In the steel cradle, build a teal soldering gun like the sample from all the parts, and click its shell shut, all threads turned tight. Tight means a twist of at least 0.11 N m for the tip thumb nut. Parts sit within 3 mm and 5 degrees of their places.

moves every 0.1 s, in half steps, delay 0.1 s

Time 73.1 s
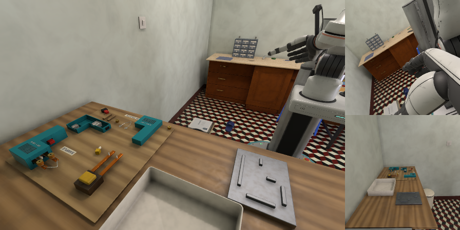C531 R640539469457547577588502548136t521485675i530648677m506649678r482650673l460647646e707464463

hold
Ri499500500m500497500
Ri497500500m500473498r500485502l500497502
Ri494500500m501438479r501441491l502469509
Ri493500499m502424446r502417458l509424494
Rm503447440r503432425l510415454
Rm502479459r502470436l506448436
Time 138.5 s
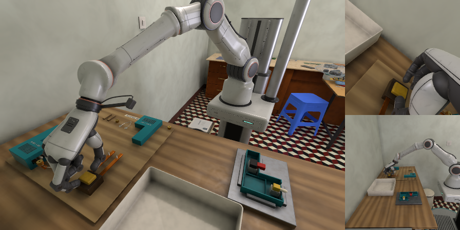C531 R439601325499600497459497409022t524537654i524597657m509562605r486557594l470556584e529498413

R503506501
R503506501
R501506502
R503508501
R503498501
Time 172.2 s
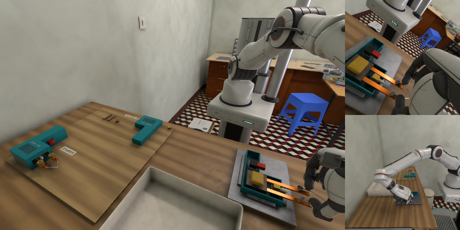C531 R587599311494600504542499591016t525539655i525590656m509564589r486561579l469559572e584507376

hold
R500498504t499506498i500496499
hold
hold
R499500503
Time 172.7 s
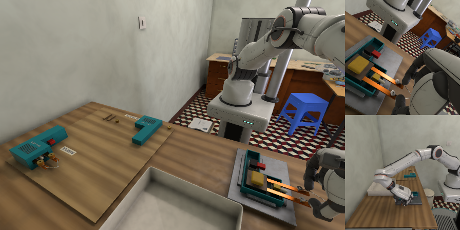C531 R588599311494600504542499591016t523540654i524591657m509564589r486561579l469559572e584507376

R499504503
R499504503
R501504502
R501504502
hold
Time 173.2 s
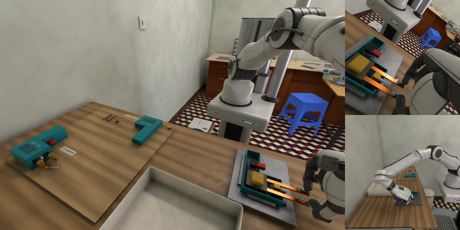C531 R588600311494600504542499591016t523540654i524591657m509564589r486561579l469559572e584508375

R500500504
hold
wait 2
Rt500502499i500497499
Rt500499500i500499500
Ri500501500
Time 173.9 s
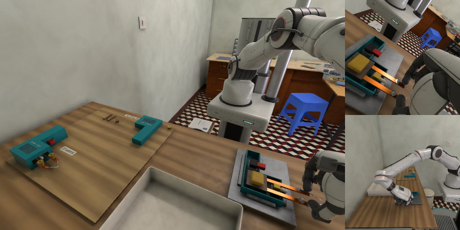C531 R588601311494600504542499591016t523540654i524591657m509564589r486561579l469559572e584508375

Rt500498500i500502500
Rt500497500i500504500
Rt499497500i499504500
Ri499504500
Rt500499500i499503500m500499505r500498503l501498503
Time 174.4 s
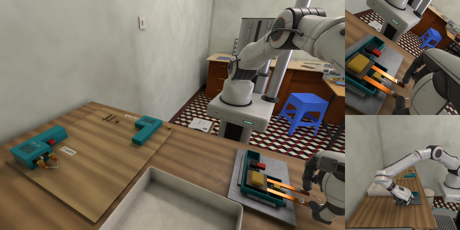C531 R588601311494600504542499591021t523537654i524595657m509564589r486561579l469559572e584508375

Rm500499508r500499505l500498505
Rt501500500m500499508r500496507l501497505
Ri500500499m500500509r500498508l501498506
Rm500500508r500500505l501500505
Rm500500506r500500506l500500504
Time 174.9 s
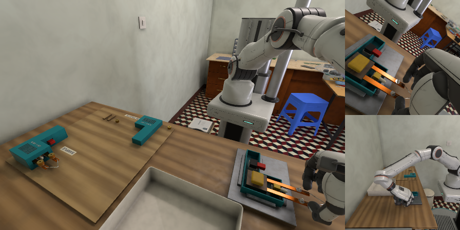C531 R588601311494600504542499591022t523536654i524597657m509562601r486557589l469556579e584508375

Rr500500503
Rr500500503l500500502
R499486503t501505500i501495500m500500501r500500502l501500503
R499462503
R476448505491500499500i501495500
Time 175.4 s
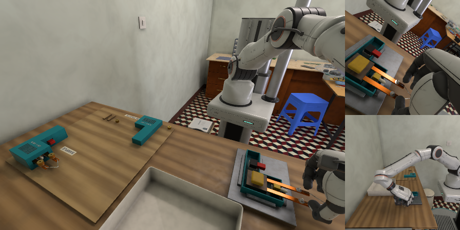C531 R587599311494600504542499591019t524538654i524595656m509562605r486557594l469556584e584507376

R438450513480500497500t500502500
R409462519473498497500
R397472522470498501500t500498500i500499500r500500499l500500499
R396482524474498504500t500501499i500496499m500500497r500500497l500500497
R394486529477498507500t500499500i500499500m500500501r500500499l501500500
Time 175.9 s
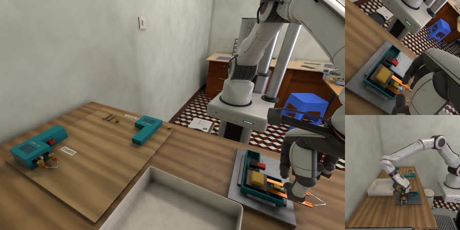C531 R564588313495598480541520589014t524541654i525590656m509562605r486557593l469556584e576488392

R397490532482498509500t500503499i500498499m500500499r500500499l501500500
R396492535485500510500t500501501i499502501m500500502r500500502l500500502
R398494536489500511500l500500501
R401496537493500511500
R404498540495500510500
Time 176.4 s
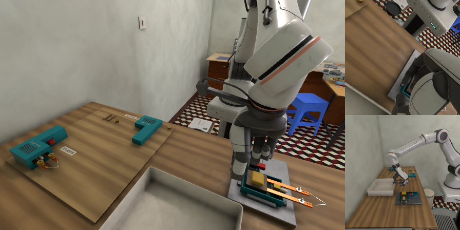C531 R538587320488594467538535586013t524542655i524591657m509562605r486557594l470556585e570481403

R406498544498500511500
R405498549502500512500
R404498551506500511500
R406500552505502509500
R410502555505502509500
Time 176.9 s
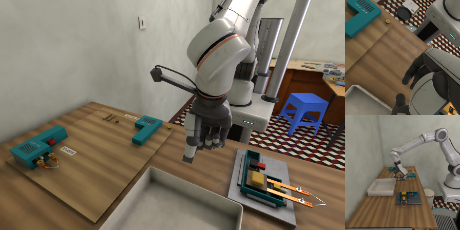C531 R511587333481592467535538586013t524542655i524591657m509562606r486557594l470556585e564479409

R411502559506500511500
R414502562508502510500
R418502565507502508500
R417504568507502508500
R422506570509500507500
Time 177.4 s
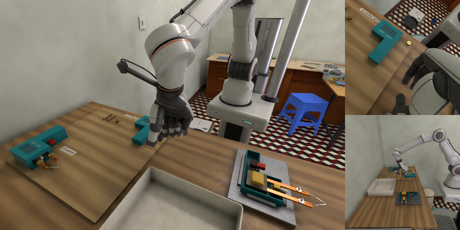C531 R484588351474592472533536588013t524542655i524591657m509562606r486557594l470556585e555479413

R421506575511500507500
R425506573511502502500
R428508576513502500500
R430510580516500496500
R433508579515500494500
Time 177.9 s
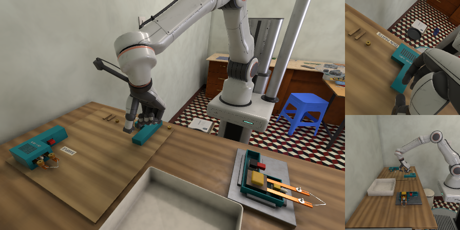C531 R465590370473594481532528591013t524542655i524591657m509562606r486557594l470556585e548482416

R433510583515500490500
R436514584514500486500
R439516587515500484500
R444518585514500482500
R450522577513500482500
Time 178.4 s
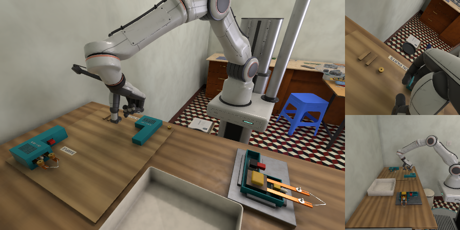C531 R447595396489599494534509594013t524542655i524591657m509562606r486557594l470556585e530493418

R459526567509500484500
R473524547506500487500
R483522530505500492500
R494516513503500497500
R500506504
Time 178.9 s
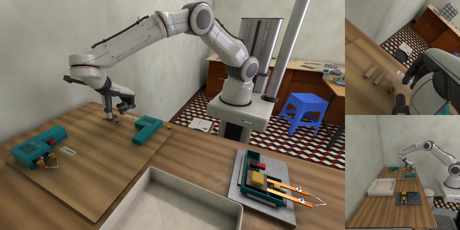C531 R440601408501600500534500594013t524542655i524592657m509562606r486557594l470556585e521502419

hold
hold
hold
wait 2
R506498498
hold
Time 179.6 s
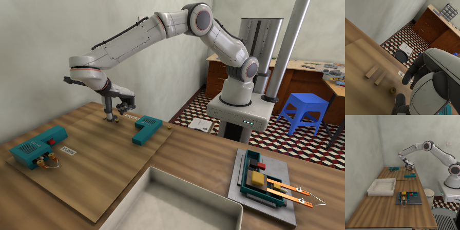C531 R440601408500600500534500594013t524542655i524592657m509562606r486557594l470556585e521503419

hold
hold
R501500502
R499504503
R499506503
R497506503
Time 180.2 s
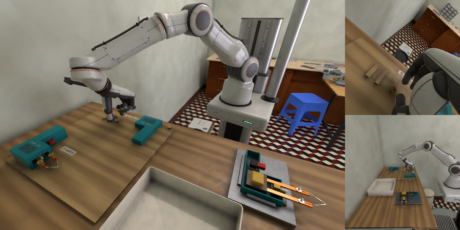C531 R439602408500600500534500594013t524542655i524592657m509562606r486557594l470556585e520503419

R497506503
R497506503
R497504503
R497504503
R497506503
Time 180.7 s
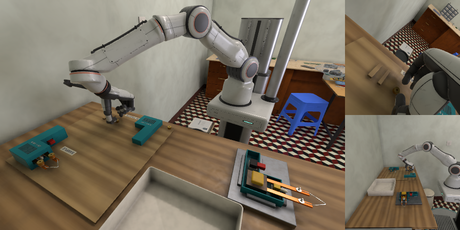C531 R438604408500600500534500594013t524542655i524592657m509562606r486557594l470556585e519505419

R499508503
R499508503
R499508503
R499508503
R498508501
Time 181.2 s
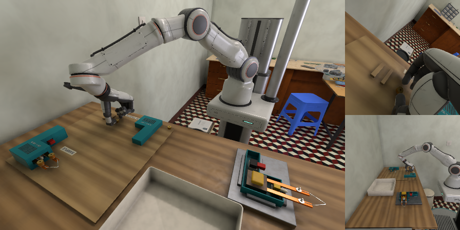C531 R437607409500600500534500594013t524542655i524592657m509562606r486557594l470556585e518506419

R498506501
R501506502
R501506502
R503508501
R503498501
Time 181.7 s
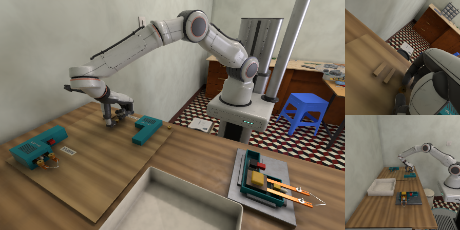C531 R437609409500600500535500594013t524542655i524591657m509562606r486557594l470556585e517508419

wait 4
Ri500499500
Rt500502500i500497500
Rt500505500i501495500
Ri501495500
Ri501495500
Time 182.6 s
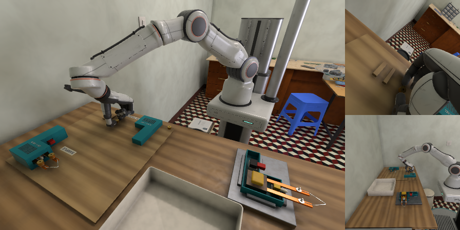C531 R437609409500600500534500594008t524545655i525588657m509562606r486557594l470556585e518508419

Rt500502500i500495500
Rt500502500i500495500
Rt500503500i500495500
Rt500500499i500499499r500500499
Rt500502498i500497498m500500497r500500497l500500497
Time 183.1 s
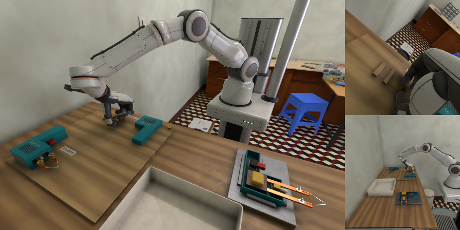C531 R437609409500600500534500594003t524548655i525582657m509562605r486557594l470556585e518508419

Rt500504497i501496497m500499495r500500496l501500496
Rr500500496l501501496
Rt501505498i501495498m500500495r500500496l501501496
Rm500500495r500500496l501501496
Rm500500496r500500496
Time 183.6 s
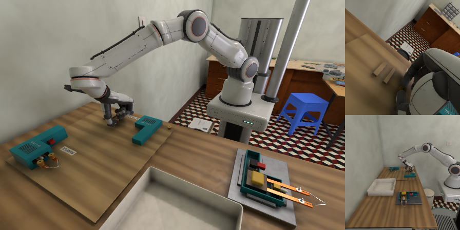C531 R437609409500600500534500594001t525549654i526582656m509561598r486557587l470557578e517508419

Rt500504499m500500496r500501496l500501497
Rm500500496r499501496l500501497
Rm500500496r499501496l500501497
Rm500501496r499501497l500501497
hold
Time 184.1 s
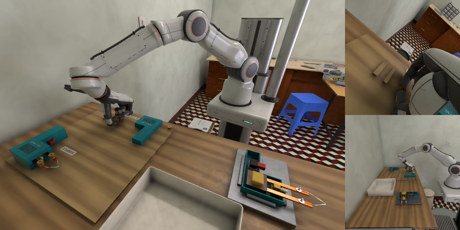C531 R437609409500600500534500594001t525549654i526581656m509561592r486558582l470558574e518508419

Rm500502498r500502498
hold
hold
R502486499m500501499r499502499
R504472499
R510462488500496504500
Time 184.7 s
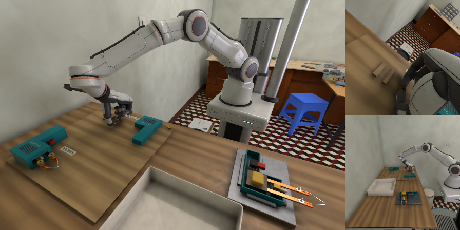C531 R437606409500600500534500594003t525549654i526581656m509564589r485561579l469559572e518507419

R520460473497492510500
R538462447496486517500
R552466427493480522500
R561472419493476522500
R566476420493476520500
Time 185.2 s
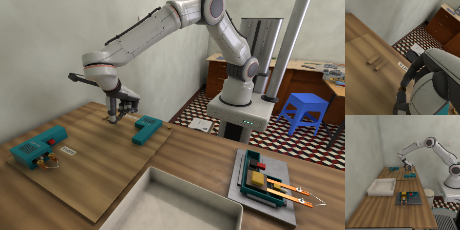C531 R446597393484599494519509598003t525549654i526581656m509564589r485561579l469559572e534490417

R567480421492476518500
R568482421492476518500
R570484424492476514500
R573486428493474511500
R576486429495474508500
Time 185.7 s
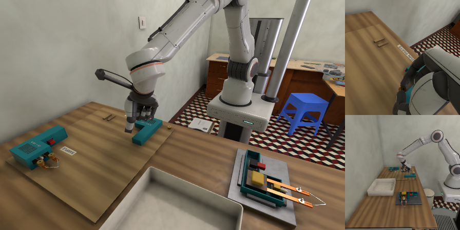C531 R462593373473595483496516599003t525549654i526581656m509564589r485561579l469559572e549481416

R578486430497474508500
R577488432498474505500
R577490437499474503500
R580490440498474501500
R583490441500474500500
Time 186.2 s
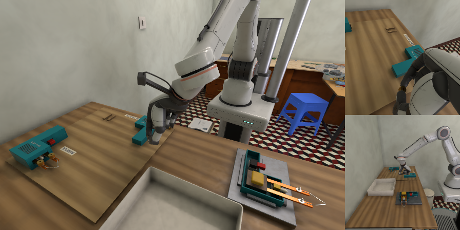C531 R484590354472592475471517594003t525549654i526581656m509564589r485561579l469559572e563475416

R586490444500472500500
R587492448502472499500
R588492450502472499500
R590492451502472499500
R593494457500472500500
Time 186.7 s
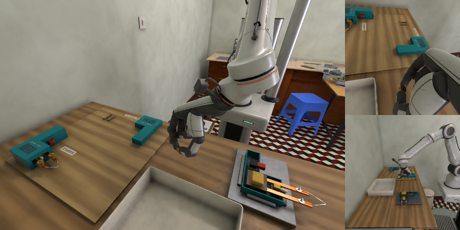C531 R508588338478593470447515584003t525549654i526581656m509564589r485561579l469559572e573473416

R594496460500472500500
R593496463502472499500
R594496465504472499500
R595496468507472495500
R595498473511472494500
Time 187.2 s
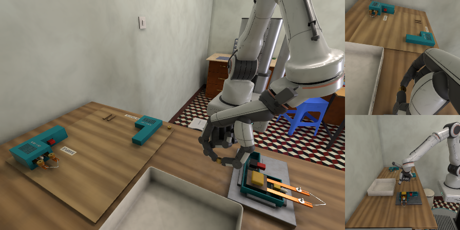C531 R538588326486594468426511566003t525549654i526581656m509564589r485561579l469559572e583472417

R599498473513470495500
R598500476516470496500
R599504480518472496500
R598506482519472495500
R593508486522474496500
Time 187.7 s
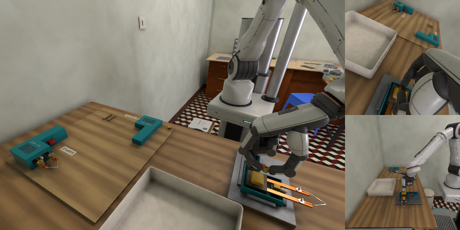C531 R563588321495598480412505547003t525549654i526581656m509564589r485561579l469559572e589473414

R588510488524474495500
R570516493519478495500
R556518496516484496500
R536520499512490498500
R519518499507494497500
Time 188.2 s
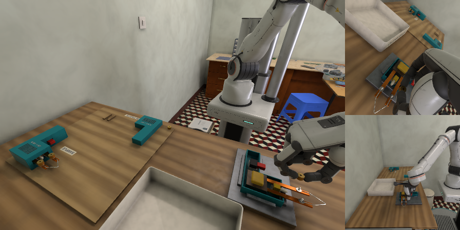C531 R584593319499600498404500529003t525549654i526581656m509564589r485561579l469559572e597478406

R507512502
hold
hold
hold
hold
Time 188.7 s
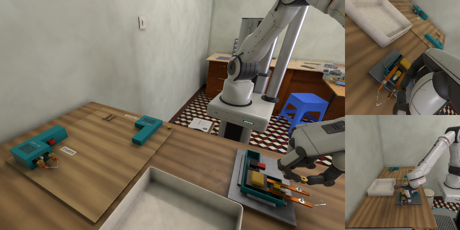C531 R586595319500600500404500528003t525549654i526581656m509564589r485561579l469559572e598480403

hold
R495498504
hold
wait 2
R498500501
R499502498
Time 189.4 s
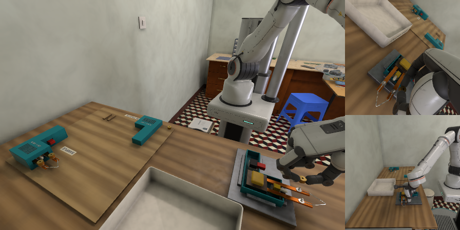C531 R585595319500600500404500528003t525549654i526581656m509564589r485561579l469559572e597480403

R499504496
R498506494
R496506495
R498504494
R499504496
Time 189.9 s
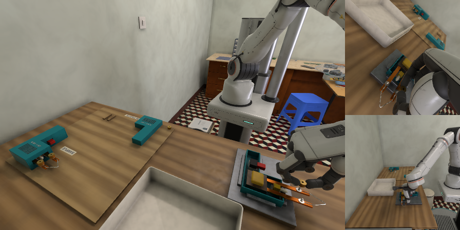C531 R585597318500600500404500528003t525549654i526581656m509564589r485561579l469559572e598481402

R498506501
R499506503
R499506503
R501506502
R501506502
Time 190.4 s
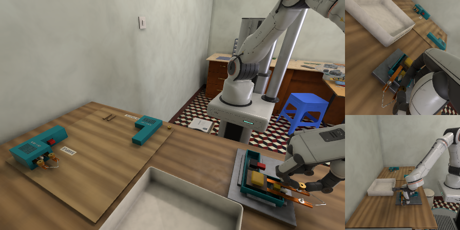C531 R585599317500600500404500528003t525549654i526581656m509564589r485561579l469559572e598482400

R499504503
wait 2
Rt501505498i501495498m500500501r500500501l500500501
Rt500498499i500502499m500500502r500499502l500499502
Rt499495500i500505500m500499504r500499503l501499503
Rt496496500i503504500m500499504r500499503l501499503
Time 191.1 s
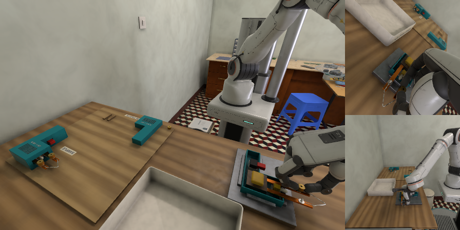C531 R585600317500600500404500528004t525548654i526582656m509564590r485560581l469559573e598482400

Rt491500500i508501500m500500503r500500503
Rt488504500i512496500m500500503r500500502l501500502
Rt489506500i510494500r500500502l501500502
Rt495506500i505494500m500500502
Rt501507500i498493499r500500501
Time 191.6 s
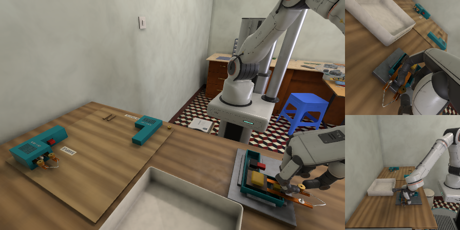C531 R584600317500600500404500528003t512548654i538582656m509563595r486560585l469558577e598482400

Rt506508499i495492498m500500501r500499501l500500501
Rt507506499i495494498m500500501
Rm500500501r500500501
Rt506503498i497497498m500500501l501500501
Rt507503498i496497498r500500501
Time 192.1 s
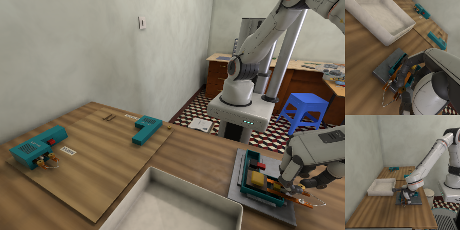C531 R585600317500600500404500528000t514553655i536576656m509563597r486559587l469558579e598482400

Rt508503497i495497497m500500501
R501498502t508503497i494497497
Rt509504497i495496497
Rt509505497i496496497
hold
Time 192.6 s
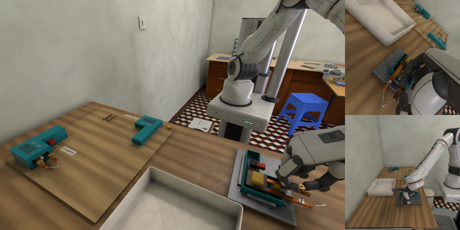C531 R585600317500600500404500528001t520549654i529580657m509563598r486559588l469557579e598482400

Rt503500500i498501500
Rt502498500i499503500
Rt501495500i499505500
Rt499496499i501503499
Rt493498500i506501500
